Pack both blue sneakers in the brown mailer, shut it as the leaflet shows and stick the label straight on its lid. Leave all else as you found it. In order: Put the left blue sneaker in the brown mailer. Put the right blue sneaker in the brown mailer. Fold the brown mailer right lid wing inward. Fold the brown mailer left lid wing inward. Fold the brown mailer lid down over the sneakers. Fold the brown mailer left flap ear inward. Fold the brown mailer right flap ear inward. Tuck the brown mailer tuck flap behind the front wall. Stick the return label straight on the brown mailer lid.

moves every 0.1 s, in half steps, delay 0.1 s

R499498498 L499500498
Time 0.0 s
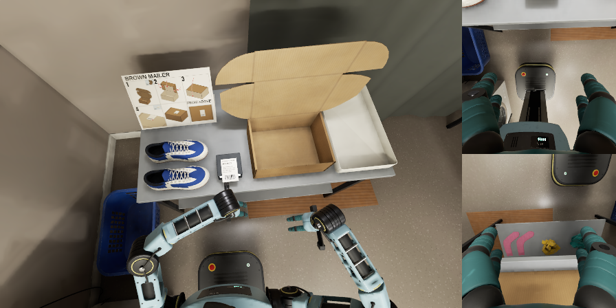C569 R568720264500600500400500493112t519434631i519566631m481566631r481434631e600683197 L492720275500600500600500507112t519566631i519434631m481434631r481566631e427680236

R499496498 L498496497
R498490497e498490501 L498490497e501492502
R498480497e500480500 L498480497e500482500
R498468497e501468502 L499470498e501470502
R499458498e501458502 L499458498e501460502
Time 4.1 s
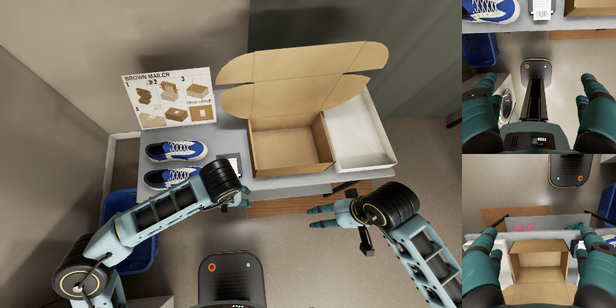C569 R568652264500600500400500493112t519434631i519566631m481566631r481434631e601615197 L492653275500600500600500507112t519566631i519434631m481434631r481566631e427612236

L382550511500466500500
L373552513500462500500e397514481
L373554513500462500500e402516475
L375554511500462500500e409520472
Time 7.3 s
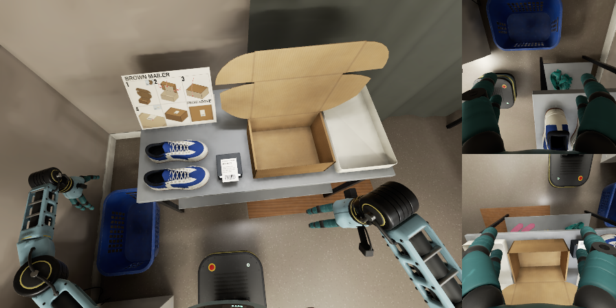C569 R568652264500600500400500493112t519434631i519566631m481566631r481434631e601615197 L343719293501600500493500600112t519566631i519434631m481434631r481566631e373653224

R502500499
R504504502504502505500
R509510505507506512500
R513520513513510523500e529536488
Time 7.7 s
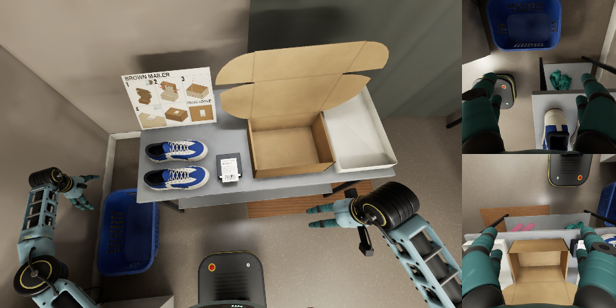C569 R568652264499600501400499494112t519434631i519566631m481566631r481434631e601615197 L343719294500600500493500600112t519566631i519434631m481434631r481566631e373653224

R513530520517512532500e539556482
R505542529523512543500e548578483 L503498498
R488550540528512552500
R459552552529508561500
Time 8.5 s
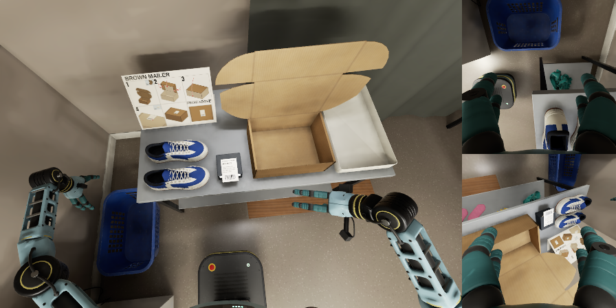C569 R555666279445579527417444493112t519434631i519566631m481566631r481434631e615645197 L343719293500600500493500600112t519566631i519434631m481434631r481566631e373652224

R304548538518448536500e463610641
R306570524518432514500e437584653
R315596510523418490500e413558659
R327614495528408471500e390526659
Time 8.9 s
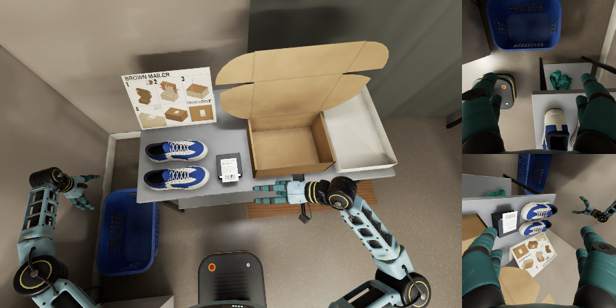C569 R522675286424564512436432464112t519434631i519566631m481566631r481434631e610666220 L343719294500600500494500600112t519566631i519434631m481434631r481566631e373652224

R342624483534402456500e379502645
R364624474538400448500e366484630
R389618472539404442500e362468610
R419606474539410439500e370454586
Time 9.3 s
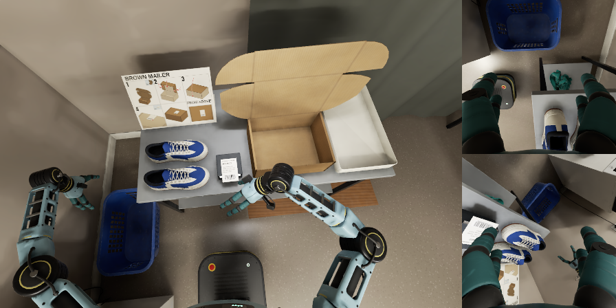C569 R496696284443581486456456422112t519434631i519566631m481566631r481434631e591669245 L343719294500600500493500600112t519566631i519434631m481434631r481566631e373652223

R446592483539418439500e375448567
R471574492535428445500e388446549
R488556501530440451500e406456532
R499540506525454458500e425464521
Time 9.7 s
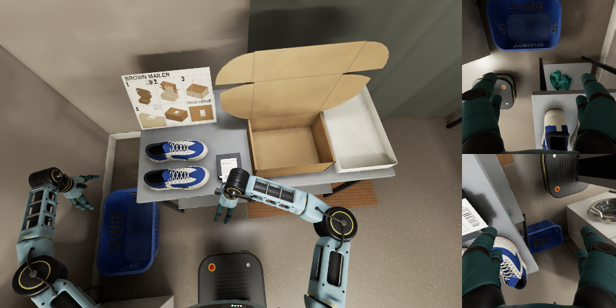C569 R487712281481597486489484402112t519434631i519566631m481566631r481434631e570661258 L342720294500600501493500600112t519566631i519434631m481434631r481566631e373652223

R503526508519468470500e444474513
R504514505511480481500e465484507
Re484488502
hold
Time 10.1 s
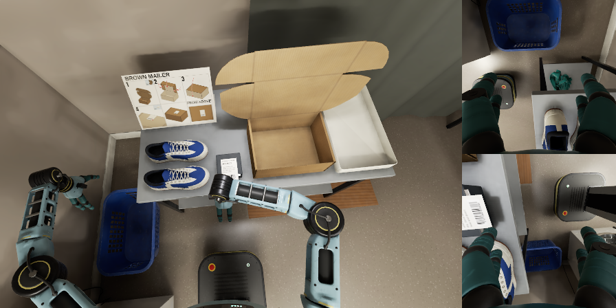C569 R487716283500600494506494400112t519434631i519566631m481566631r481434631e560656261 L343719294500600500493500600112t519566631i519434631m481434631r481566631e373652223

R503498498502500499500
hold
hold
R502500499
hold
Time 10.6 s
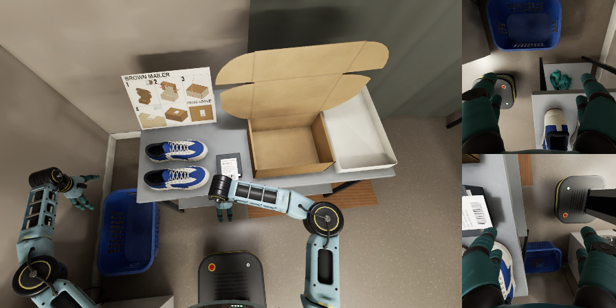C569 R487716283501600495506495400112t519434631i519566631m481566631r481434631e560655261 L343719294500600500493500600112t519566631i519434631m481434631r481566631e373652223

B501499500
B504494500
B509487501
B515479502
B520471502
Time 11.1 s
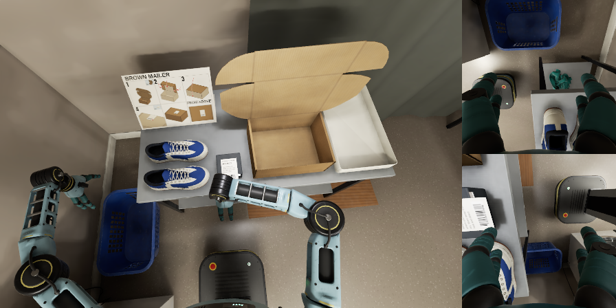C569 R489716284501600495507495400112t519434631i519566631m481566631r481434631e562655263 L344720295501600501493499600112t519566631i519434631m481434631r481566631e375652225

B524464502
B529458503
B532454503
B535450503
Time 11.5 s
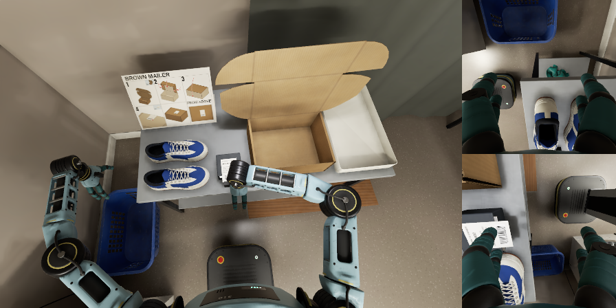C569 R503716296501600495507495400112t519434631i519566631m481566631r481434631e576655275 L359719306500600500493500600112t519566631i519434631m481434631r481566631e390652236

B537447503
B538445504
B539444504
B539445504
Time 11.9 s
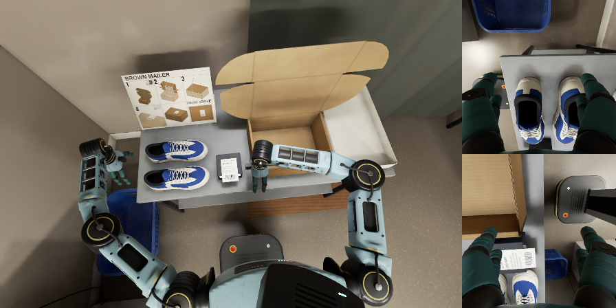C569 R524716314501600495508495400112t519434631i519566631m481566631r481434631e597655294 L379719322500600500492500600112t519566631i519434631m481434631r481566631e411652253

B537446503
B535449503
B532453503
B529458503
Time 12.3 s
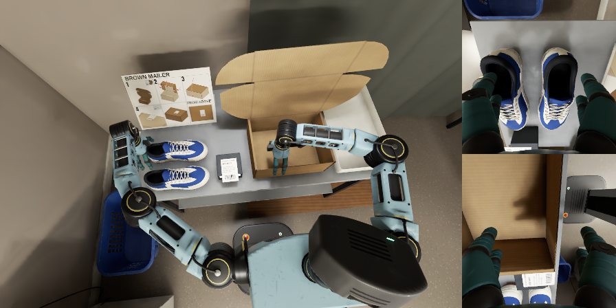C569 R545716333501600494509494401112t519434631i519566631m481566631r481434631e618655313 L400719340500600500490500600112t519566631i519434631m481434631r481566631e432652270

B525464503
B521470502
B516477501
B510485501
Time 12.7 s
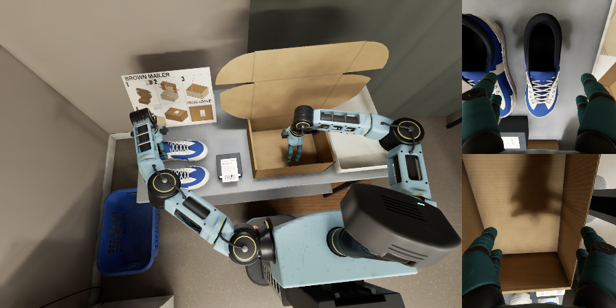C569 R559716346501600494510494401112t519434631i519566631m481566631r481434631e632655327 L415719351500600500490500599112t519566631i519434631m481434631r481566631e447652282

B505493501
hold
hold
hold
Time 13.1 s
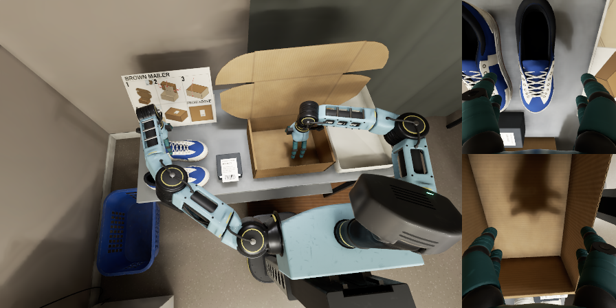C569 R563716349501600495510495401112t519434631i519566631m481566631r481434631e636655330 L418719354500600500489500599112t519566631i519434631m481434631r481566631e451652285

hold
hold
hold
hold
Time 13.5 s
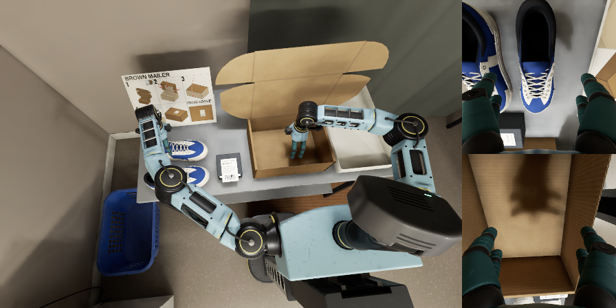C569 R563716349501600495510494401112t519434631i519566631m481566631r481434631e636655330 L418719354500600500489500599112t519566631i519434631m481434631r481566631e451652285

hold
R502546496 L504542492t500492500i500508500m500508500r500492500
R502592496 L506584488t500493502i500505502m500505502r500495502
R502626493 L506614488t500488503i500520504m500520504r500480504
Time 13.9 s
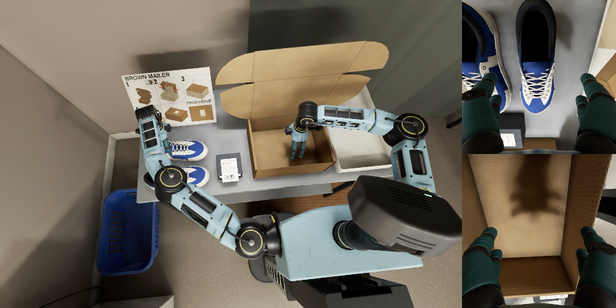C569 R562718349501600495510495401112t519434631i519566631m481566631r481434631e636656330 L418721354500600501489500599112t519564631i519436631m481436631r481564631e451653285

R501636492 L504616492t500497499i500503499m500503499r500497499
R502638486 L504596495t500500498
R504628479 L505572496t500501498i500497497m500497497r500503497
R505592468 L505542496t500498500i500501499m500501499r500499499
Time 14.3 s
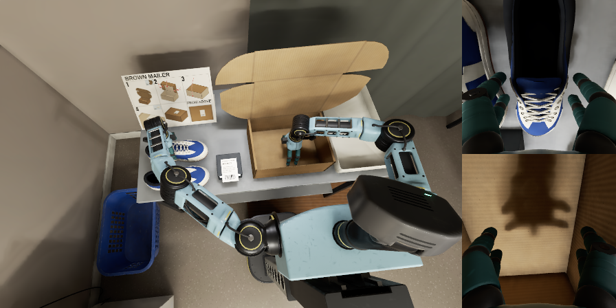C569 R562740348501600494510494401112t519434631i519566631m481566631r481434631e633666330 L418740353501600500489500599095t519556632i519445632m481445632r481555632e452661288

R508552458 Lt500488501i500517502m500517502r500483502
R508522451 Lt500498500i500502500m500502500r500498500
R508506451 Lt500492501i500514501m500514501r500486501
R506500462 Lt500504499i500494498m500494498r500503499
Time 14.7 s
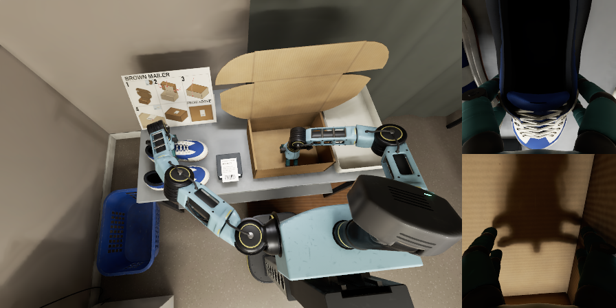C569 R563752342501600495510495401112t519434631i519565631m481566631r481434631e633672329 L418746353501600500489500599082t519550632i519452633m481452632r481552632e453664289

Li500494499m500494499
Lt500505499i500491499m500492499r500504499
Li500496499m500496499
Lt500501500m500499500r500501500
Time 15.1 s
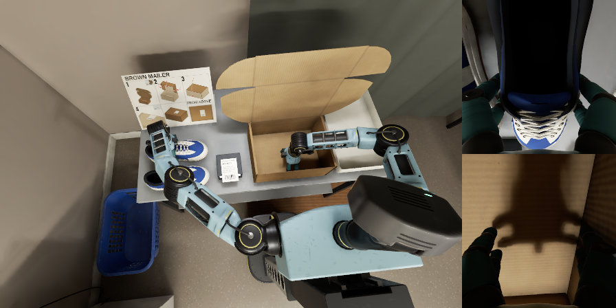C569 R564752338501600495510495401112t519434631i519565631m481565631r481434631e635672329 L418746353500600500489500599090t519553631i519447631m481447631r481554631e453664289

Lr500499500
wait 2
R502498496 L505494496
L506494495
hold
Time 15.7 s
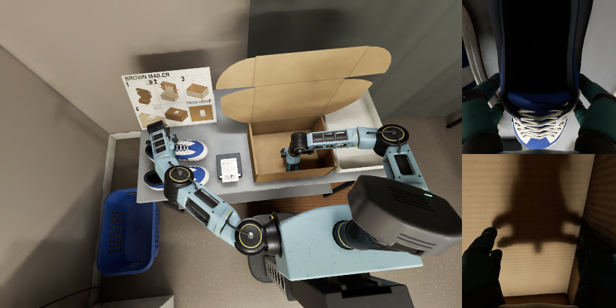C569 R564752338501600495510495401112t519434631i519565631m481565631r481434631e635672329 L418745353500600500489500599092t519554631i519446631m481446631r481554631e453664289

R503498498
hold
Ri500502499 L503496498
R503500498
Lt500495500i500506500m500504500
hold
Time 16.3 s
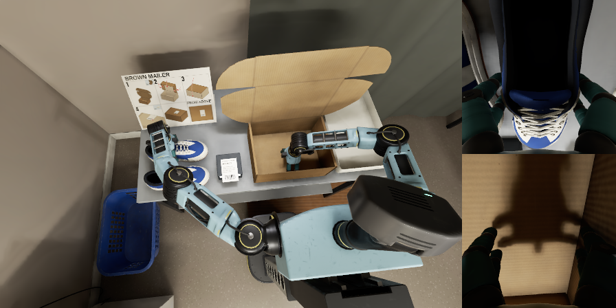C569 R564752338501600495510495401112t519434631i519565631m481565631r481434631e635672329 L418745352500600500489500599092t519554631i519446631m481446631r481554631e453664288

Lt500495500i500506500m500504500
Lt500501500i500506500m500504500
Lt500501500i500506500m500504500
Li500506500m500504500
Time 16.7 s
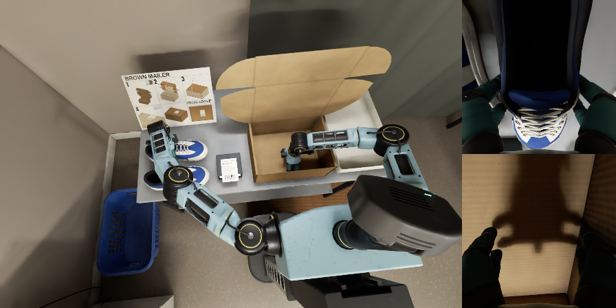C569 R564752338501600495510494401112t519434631i519565631m481566631r481434631e635672329 L419745353500600500489500599081t519551631i519454631m481451631r481554631e453664288

Li500506500m500504500
Li500501500m500504500
Ri500502500 Lm500504500
Lm500505500
Ri500503499 Lt500493501i500511500m500509500r500489502
Lt500484500i500525497m500523498r500475501
Lt500475499i500536493m500536494r500462498
Li500537492m500536493r500462497
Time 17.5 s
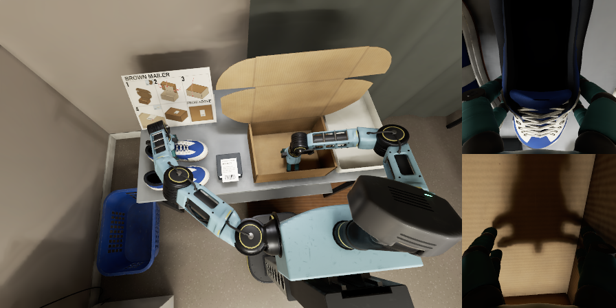C569 R564752338501600495511495401112t519434631i519566631m481566631r481434631e635672329 L418745352500600501489500599075t519549631i519458631m481456631r481552631e453664288

R501488504 L502484496m500536493
R500454523 L502442496
R498418537i500501500 L505398496
R501388530i500499500 L509364495
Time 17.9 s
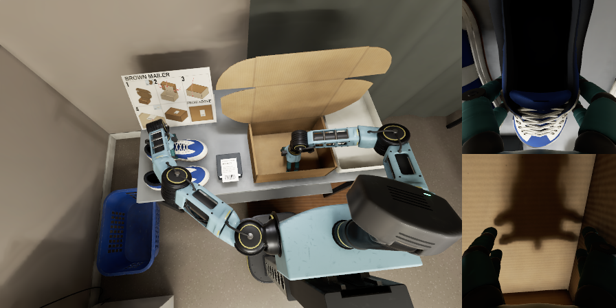C569 R563748340501600495510495401112t519434631i519568631m481566631r481434631e635671329 L418741353500600500489500599074t519549631i519458631m481457631r481551632e452662287

R501372514 L522358496
R502366503i500498500 L550370499e489444473
R514372502 L580392501e492450476
R546394504 L605414505e496458478
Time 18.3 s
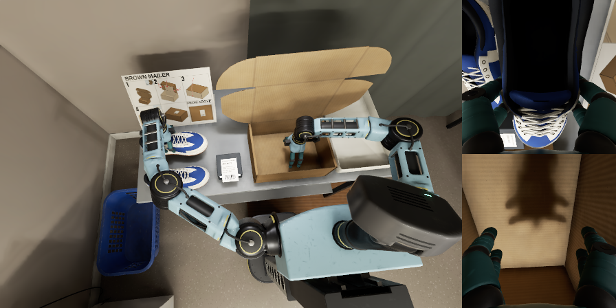C569 R563727343500600495510495401112t519434631i519566631m481566631r481434631e637662330 L423719353500600501489499599074t519549631i519459631m481457631r481551632e448652281

R582420507e572460482 L623430505
R610444511e592468472 L632438506
R625462511 L636444506
R633470511 L637452507499500498500
